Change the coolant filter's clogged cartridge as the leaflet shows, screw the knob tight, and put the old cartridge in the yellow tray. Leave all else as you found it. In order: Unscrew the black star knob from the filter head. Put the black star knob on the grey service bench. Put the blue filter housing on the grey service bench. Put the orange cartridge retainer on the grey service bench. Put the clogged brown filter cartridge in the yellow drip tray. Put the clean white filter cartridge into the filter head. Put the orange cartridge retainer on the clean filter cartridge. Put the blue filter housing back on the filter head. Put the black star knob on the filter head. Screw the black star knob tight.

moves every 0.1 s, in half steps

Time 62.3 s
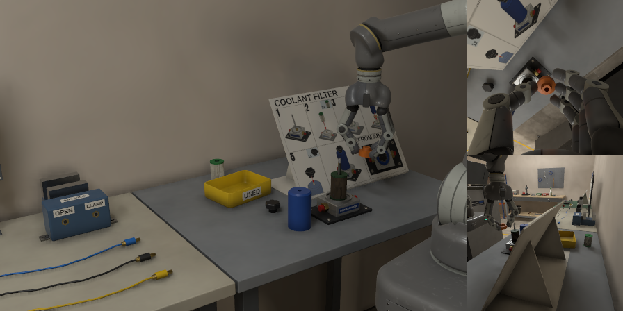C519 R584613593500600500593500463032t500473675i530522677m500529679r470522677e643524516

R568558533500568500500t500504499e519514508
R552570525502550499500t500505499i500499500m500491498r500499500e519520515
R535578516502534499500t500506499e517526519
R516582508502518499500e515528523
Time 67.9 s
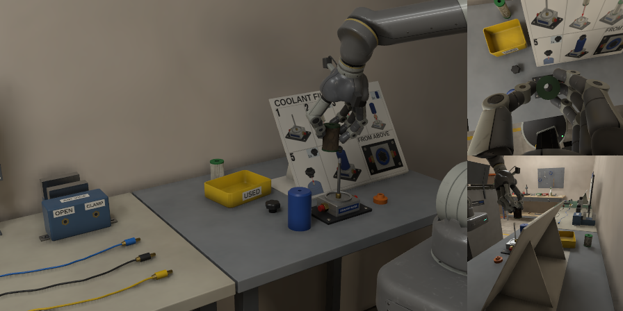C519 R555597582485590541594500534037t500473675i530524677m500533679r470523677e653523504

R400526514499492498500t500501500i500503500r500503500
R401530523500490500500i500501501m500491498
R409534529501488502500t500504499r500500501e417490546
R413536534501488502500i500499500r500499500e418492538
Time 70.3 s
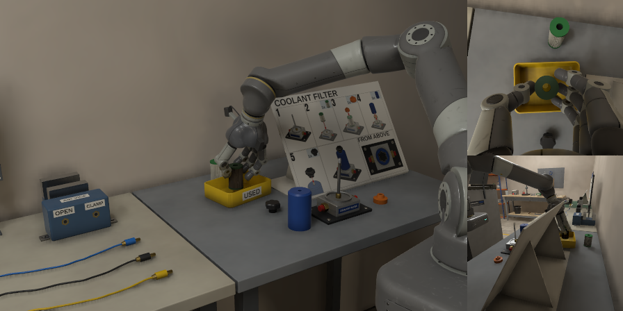C519 R498634613475590536582500558037t500471676i530525677m500531678r470524677e602545548

R499538498t500511497e499518511
R499520498t500505499i500499500m500494499r500499500
R500506500t500498501i500503501m500499500r500503501
Rt500496501i500505501m500500499r500505501
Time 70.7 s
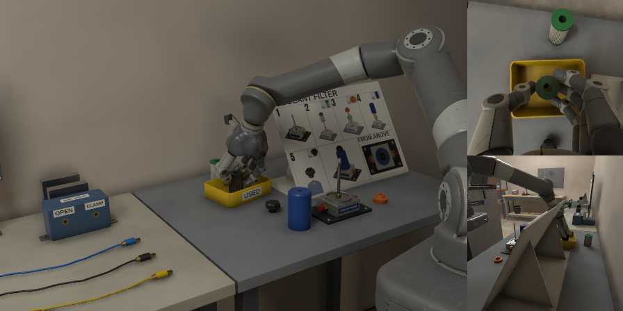C519 R497638613475590536582500558038t500471676i530524677m500533679r470523677e601547550

Rt500495500i500506500m500502499r500506500
Rt500495500i500506500m500503500r500506500
Rt500492499i500509500m500508500r500510500
Rt500490500i500512501m500508500r500512501
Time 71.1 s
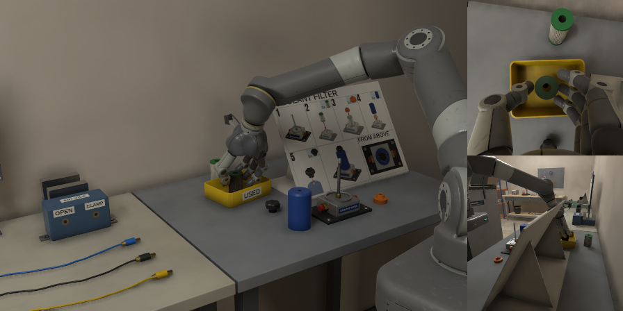C519 R497638613475590536582500558050t500465676i530532678m500538679r470532677e601547549

Rm500505500
Rt500494500
Rr500503500
R500490500
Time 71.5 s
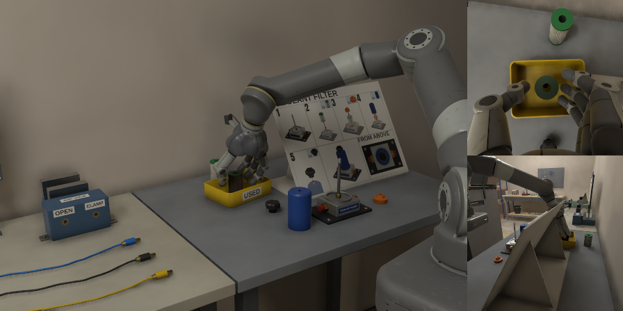C519 R497638613475590536582500558060t500458676i530540678m500541678r470540678e601547549

R500476500
R494460512
R484448535
R471454560501502502500e465520510
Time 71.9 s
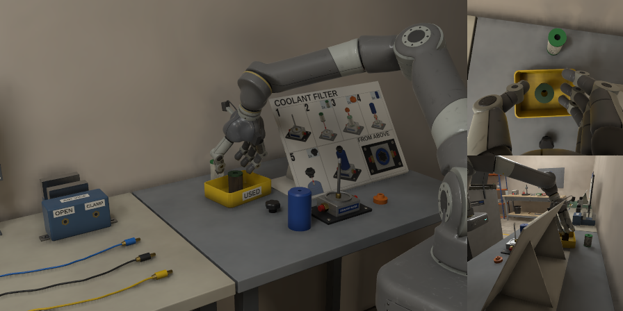C519 R495628618475590536582500558060t500457676i530540678m500541678r470540678e600546548

R461474583e445542520
R457488591503502500500e430552521
R457492589504502502500e427554516
R466492571504502502500e433548508
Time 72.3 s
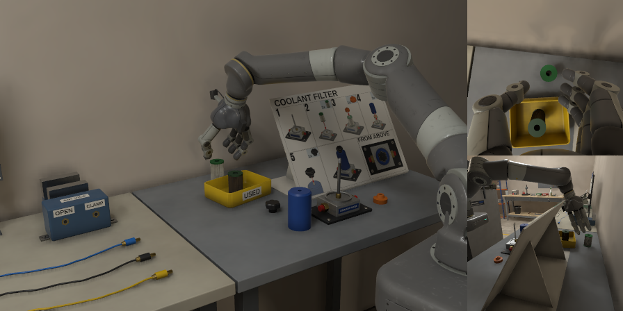C519 R486625637474589537582500557060t500457676i530540678m500541678r470540678e585557553

R478494550e451534502
R486496528e471522502
R494496512e490508500
R498498504
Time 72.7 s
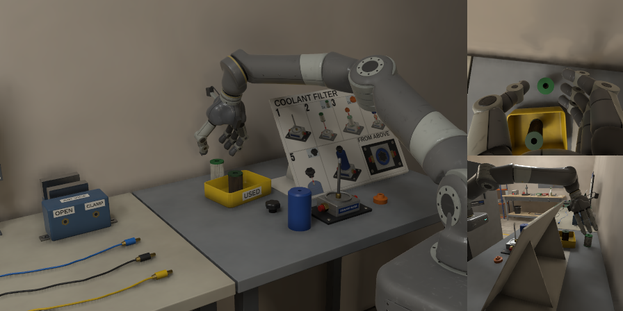C519 R483624643474589538583500556060t500457676i530540678m500541678r470540678e577562553

hold
hold
hold
hold
R500514500
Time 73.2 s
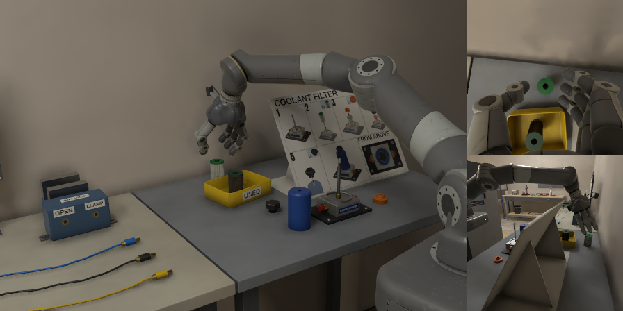C519 R483624643474589538583500556060t500457676i530540678m500541678r470540678e577562553

R500532500
R500550500
R500558500t500503500i500498500m500497500r500497500
R500550500t500504500r500498500
